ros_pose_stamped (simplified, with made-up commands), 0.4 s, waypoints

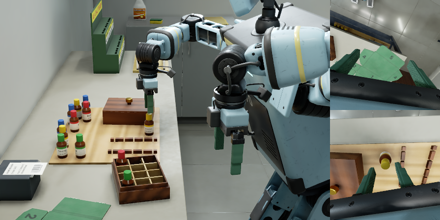R 375 -348 117, 0 0 -100, -4 100 0, 45. L 313 399 283, 0 0 -100, 0 100 0, 110. Base. Camera 617 1297 761, -17 -92 -37, -98 18 0
right_pose: {position: {x: 0.3752, y: -0.3481, z: 0.1172}, orientation: {x: -0.018, y: 1.000, z: -0.002, w: 0.000}}
right_gripper: {position: 0.0455}
left_pose: {position: {x: 0.3134, y: 0.3992, z: 0.2834}, orientation: {x: -0.001, y: 1.000, z: 0.000, w: 0.000}}
left_gripper: {position: 0.1100}
base: {forward: 0.0000, left: 0.0000, turn_left: 0.000}

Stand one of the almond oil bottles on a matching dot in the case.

right_pose: {position: {x: 0.3760, y: -0.3470, z: 0.0848}, orientation: {x: -0.018, y: 1.000, z: -0.002, w: 0.000}}
left_pose: {position: {x: 0.3137, y: 0.3992, z: 0.2830}, orientation: {x: -0.001, y: 1.000, z: 0.000, w: 0.001}}
